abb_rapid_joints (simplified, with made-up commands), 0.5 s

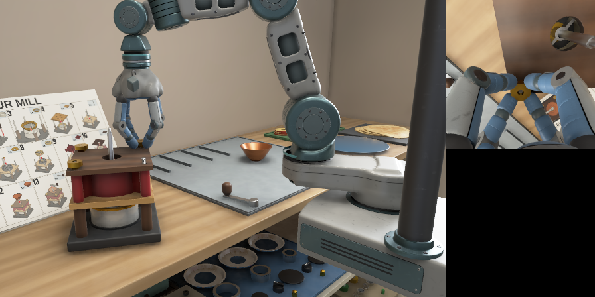R joints -27 -14 11 94 0 75 34, 491 317 183, 0 0 -100, 99 11 0, 20, tips 0 -20 157, 20 0 157, 0 19 158, -20 0 157. Torso joints 583. Base. Camera -265 817 397, 68 -69 -26, -71 -70 0
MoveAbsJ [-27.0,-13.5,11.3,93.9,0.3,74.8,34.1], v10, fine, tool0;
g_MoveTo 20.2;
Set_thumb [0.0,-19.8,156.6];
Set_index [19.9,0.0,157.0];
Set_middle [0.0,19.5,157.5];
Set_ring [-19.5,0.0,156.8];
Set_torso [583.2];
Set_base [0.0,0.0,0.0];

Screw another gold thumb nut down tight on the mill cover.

MoveAbsJ [-36.5,0.4,10.8,94.4,-0.4,74.7,99.2], v150, fine, tool0;
g_MoveTo 5.8;
Set_thumb [0.0,-8.4,151.2];
Set_index [2.1,0.0,147.7];
Set_middle [0.0,0.1,147.8];
Set_ring [-2.7,0.0,148.3];
